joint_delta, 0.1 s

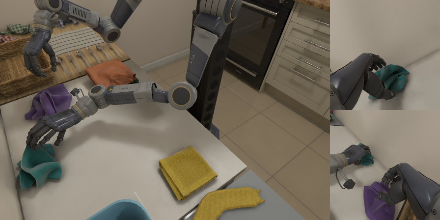R joints 17 48 -28 84 38 -84 -1, 597 -98 961, 0 19 -98, 90 42 9, 30, tips 15 24 124, 21 69 126, 4 69 125, -13 70 122, -28 72 109. L joints 14 40 -69 59 -51 -51 98, 704 103 834, 69 14 -71, -69 -14 -71, 75, tips 15 -2 124, 21 -92 126, 4 -92 125, -13 -92 122, -27 -92 108. Torso joints 559. Base. Camera 609 682 1415, -39 -58 -71, -83 56 0

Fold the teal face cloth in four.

R500500500500500500500501t500500500i500500500m501501500r500500500l500500500 L479512511480508492503501t500500500i500500500r500500500l500498499 B500500500
